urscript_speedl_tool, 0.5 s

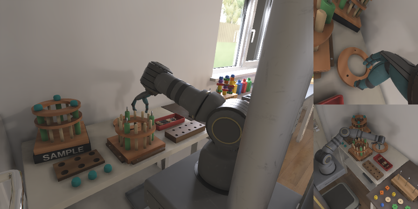R -77 354 870, 0 100 0, -98 0 20, 50, tips 12 8 105, 19 70 106, 5 70 105. Base. Camera 442, 1 34 94, 100 -3 0

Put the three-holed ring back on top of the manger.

speedl(in_tool([0.001, -0.001, 0.005, 0.00, 0.00, -0.01]), a=5)
rq_move(97)
set_thumb([0.000, 0.000, 0.000])
set_index([0.000, 0.000, 0.000])
set_middle([0.000, 0.000, 0.000])
set_base([0.000, 0.000, 0.000])
